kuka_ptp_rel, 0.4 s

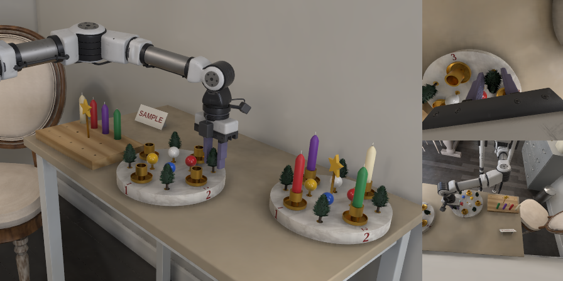R joints 2 96 99 78 82 82 -70, 697 -397 60, 0 -1 -100, -16 -99 1, 36. Torso joints 611. Base. Camera -251 -1058 575, 76 54 -37, 59 -80 5

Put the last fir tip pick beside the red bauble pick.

PTP_REL {A1 -0.01, A2 -0.02, A3 0.06, A4 0.02, A5 0.01, A6 -0.06, A7 -0.01}
GRIP(50.3)
